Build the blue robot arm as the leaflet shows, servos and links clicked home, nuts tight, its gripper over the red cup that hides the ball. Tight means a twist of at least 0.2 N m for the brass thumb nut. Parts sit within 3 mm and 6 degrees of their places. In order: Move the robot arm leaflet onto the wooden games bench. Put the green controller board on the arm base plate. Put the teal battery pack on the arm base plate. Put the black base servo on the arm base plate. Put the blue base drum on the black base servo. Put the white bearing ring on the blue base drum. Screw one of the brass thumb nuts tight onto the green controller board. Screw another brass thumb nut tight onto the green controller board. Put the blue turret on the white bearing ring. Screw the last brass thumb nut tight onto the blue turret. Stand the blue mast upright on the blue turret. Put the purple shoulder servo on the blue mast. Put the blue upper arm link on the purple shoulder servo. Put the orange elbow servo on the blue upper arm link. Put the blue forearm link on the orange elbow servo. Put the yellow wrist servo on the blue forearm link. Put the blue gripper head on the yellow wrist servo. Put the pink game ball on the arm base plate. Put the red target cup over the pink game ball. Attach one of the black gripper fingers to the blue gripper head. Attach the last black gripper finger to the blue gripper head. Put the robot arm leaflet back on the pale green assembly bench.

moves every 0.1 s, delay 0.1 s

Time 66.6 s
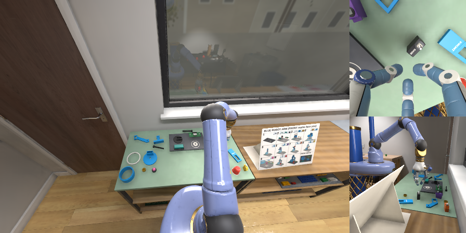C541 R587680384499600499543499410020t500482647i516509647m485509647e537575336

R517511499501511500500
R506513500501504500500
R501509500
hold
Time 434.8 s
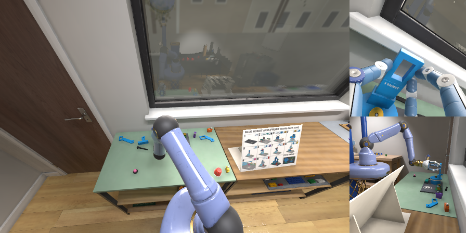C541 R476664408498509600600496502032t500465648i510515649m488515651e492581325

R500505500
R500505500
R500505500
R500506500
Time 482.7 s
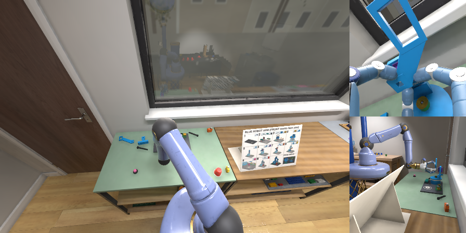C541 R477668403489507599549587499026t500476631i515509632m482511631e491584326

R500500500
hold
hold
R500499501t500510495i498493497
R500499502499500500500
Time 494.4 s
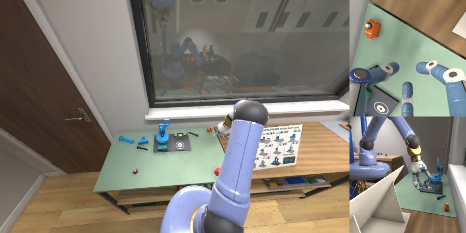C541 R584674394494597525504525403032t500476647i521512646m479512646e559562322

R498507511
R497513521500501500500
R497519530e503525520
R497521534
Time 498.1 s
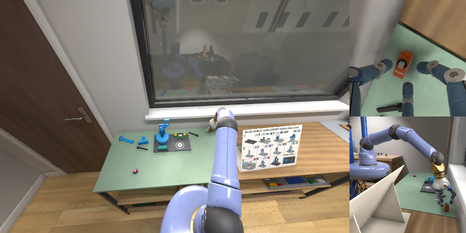C541 R580694427495597525503525403040t500465647i522512646m479512646e558599342

R500505501
R500505501
R500503501
hold
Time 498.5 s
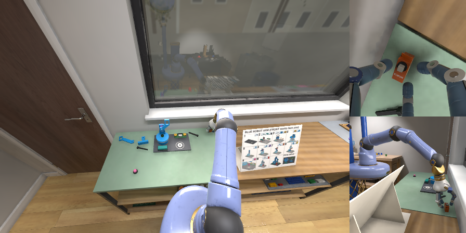C541 R580697427495597525503525403040t500465647i522512646m479512646e559601343

hold
Rt500511500i495497501m505497501
Rt500507502
Rt500507502i494497500m506496500
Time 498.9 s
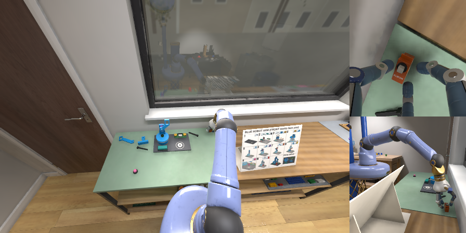C541 R580697428495597525503525403034t500470647i520511647m481511647e559601343

Rt500508501i493496499m507495499
Rt500508501i492496498m508495498
Rt500510500i492496498m508495498
Rt500513498i492495498m508494497
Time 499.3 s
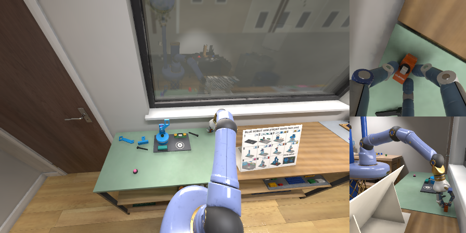C541 R580697428495597525503525403021t500475650i512508647m487509647e559601343

Rt500518494i493493497
Rt500521491
Rt500521491m504493497
Rt500521490
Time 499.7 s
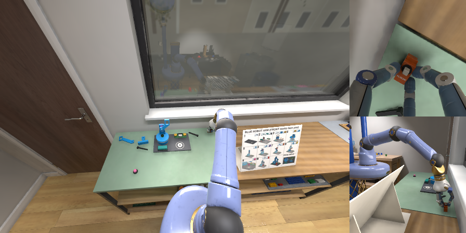C541 R580696428495597525503525403017t500480650i510510647m489511648e559601343

hold
R500501498
R500495489
R501487478
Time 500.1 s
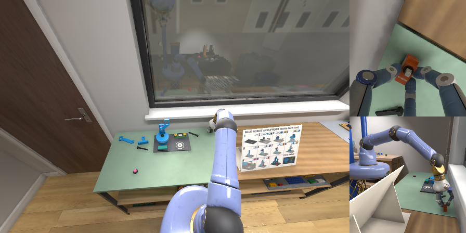C541 R580696427495597525503525403017t500481649i510512647m489512648e559600343

R502478467
R503474461500500500500
R503475462
R502478466
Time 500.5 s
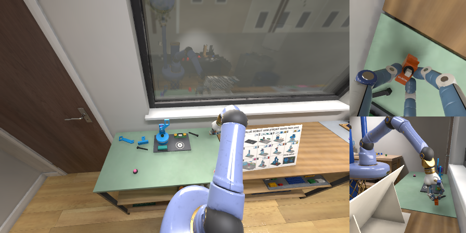C541 R582687412495596526502526404017t500482649i509512647m489512648e559582336

R502482471
R502485477
R501491488
R501497496
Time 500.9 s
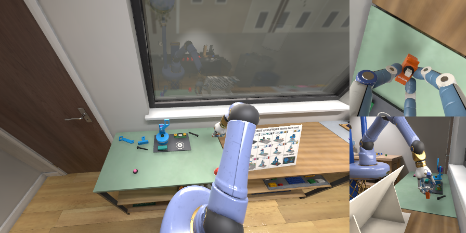C541 R582680401495596526502526404017t500482649i509512647m489512648e559569328

hold
R500500500
R499499500500499499500
R498495498505495495500
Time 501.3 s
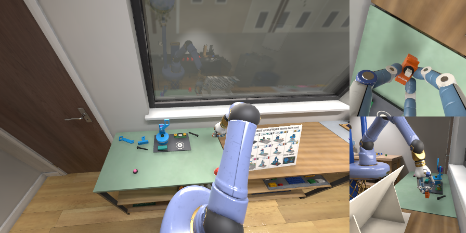C541 R582680401495597526503526403017t500482649i509512647m489512648e559568327

R496490496510492491500
R493486494514488485500
R492486494517485480500
R491485494519484477500
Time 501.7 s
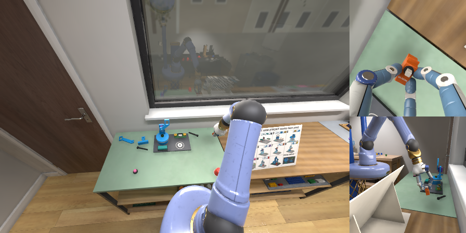C541 R581675399507591541522539411017t500482649i509512647m489512648e557562322

R492485493520483475500e495485484
R492485493520483474500e493491491
R490484494519482474500
R492484494518480475500
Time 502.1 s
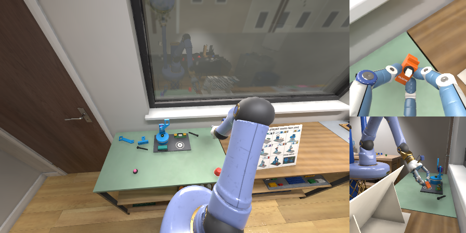C541 R577668397523569569559547434017t500482649i509512647m489512648e555554315

R493484494518478477500
R495485494519477478500
R495486495519476479500
R495487496519477481500
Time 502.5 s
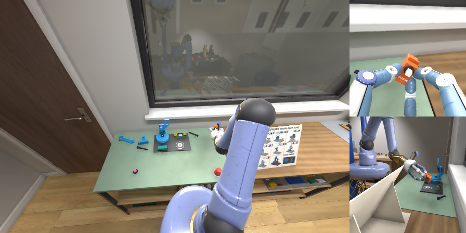C541 R574660395515540591590533471017t500482649i509512647m489512648e558556316

R496488496518478483500
R497489496516481485500
R497490496515484486500
R497491497513488489500
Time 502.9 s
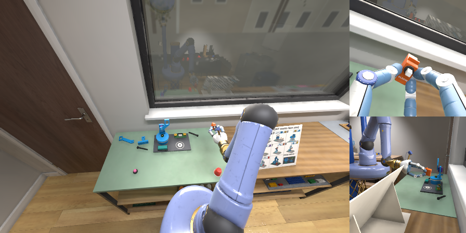C541 R570654393493515599599512506017t500482649i509512647m489512648e566563320

R499493498510491491500
R500496499506495495500
R500499500
hold
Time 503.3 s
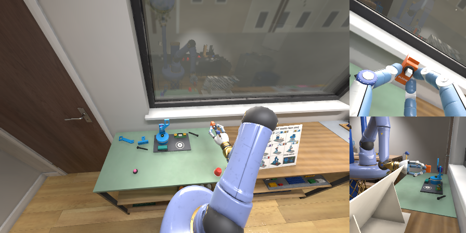C541 R569651392483504598599500517017t500482649i509512647m489512648e569568322

hold
hold
B500504500
B500511500
B500519500
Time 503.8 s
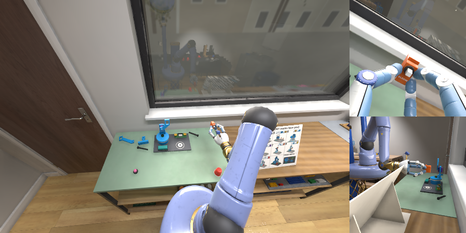C541 R569651392483504598598500517017t500482649i509512647m489512648e570568322

B499526500
B499533500
B499539500
B499545500
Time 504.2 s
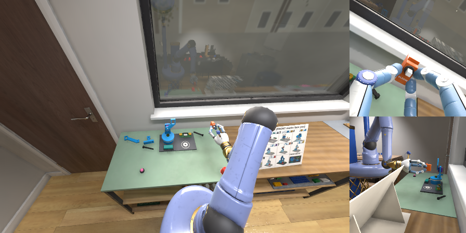C541 R569651392483504598598500517017t500482649i509512647m489512648e571568322

B499548500
B499552500
B499553500
B499555500
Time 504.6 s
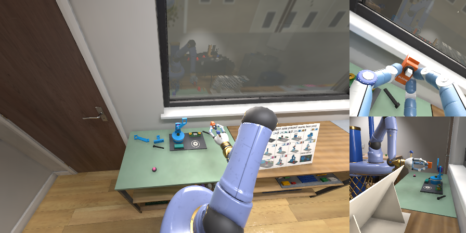C541 R569651392483504598598500517017t500482649i509512647m489512648e572568322

B499554500
B499554500
B499551501
B499546500
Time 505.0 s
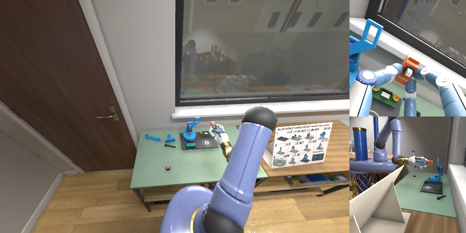C541 R569651392483504598599500517017t500482649i509512647m489512648e573568322

B499541500
B499536500
B499529500
B500523500
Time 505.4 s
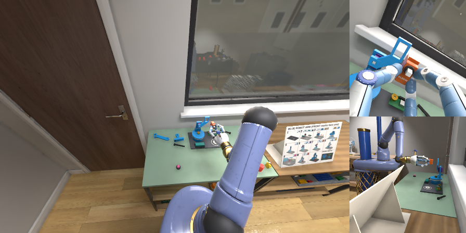C541 R569651392483504598599500517017t500482649i509512647m489512648e572568322

B500515500
B500507500
hold
hold
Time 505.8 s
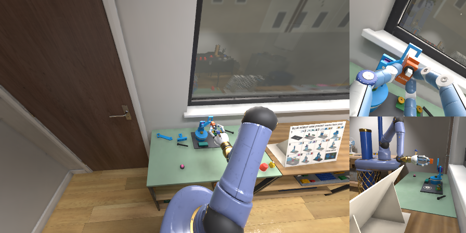C541 R569651392483504598599500517017t500482649i509512647m489512648e570568322

hold
hold
hold
R499500508500501499500
R498500515500502499500
